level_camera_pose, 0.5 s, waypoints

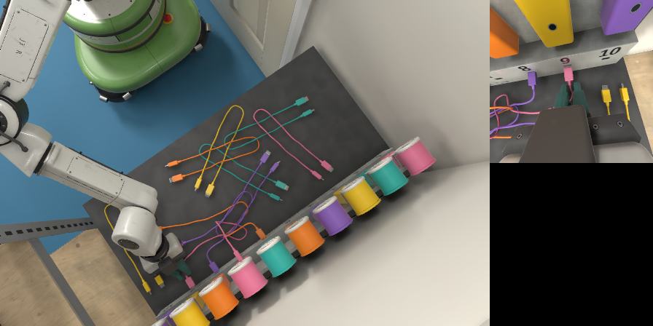R -153 1085 -167, 36 78 -51, -82 0 -57, 11. Base. Camera 1124, 0 100 10, 100 0 0
R462771208536578449418500443011 B500500500

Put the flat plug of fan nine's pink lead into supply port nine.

R465771204536578449418500442011 B500501500
